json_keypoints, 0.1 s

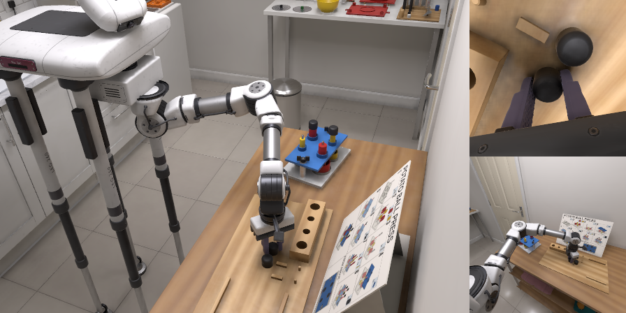R 724 -227 23, 0 1 -100, -73 -68 -1, 30. Base. Camera 1005 -1051 967, -34 74 -58, 92 38 -6
{"arm": {"points": [724.3, -228.3, 142.9, 742.6, -209.7, 23.1, 705.7, -244.1, 22.8]}, "base": [0.0, 0.0, 0.000]}

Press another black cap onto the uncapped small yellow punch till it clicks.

{"arm": {"points": [723.9, -227.2, 144.0, 738.2, -212.4, 24.1, 709.0, -239.7, 23.9]}, "base": [-0.1, 0.0, 0.000]}
